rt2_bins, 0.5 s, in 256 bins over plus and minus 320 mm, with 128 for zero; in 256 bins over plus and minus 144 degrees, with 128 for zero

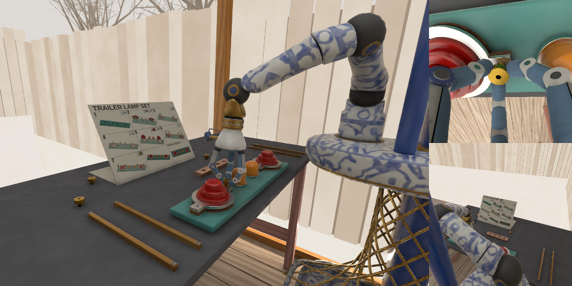R 359 456 61, 0 11 -99, -62 -78 -9, 19, tips 0 -18 146, 14 8 145, -17 7 146. Base. Camera 55 1001 319, 53 -82 -23, -83 -55 3

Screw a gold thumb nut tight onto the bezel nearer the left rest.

0 128 128 130 128 128 125 209 128 124 129 132 130 130 124 131 130 128 128 128
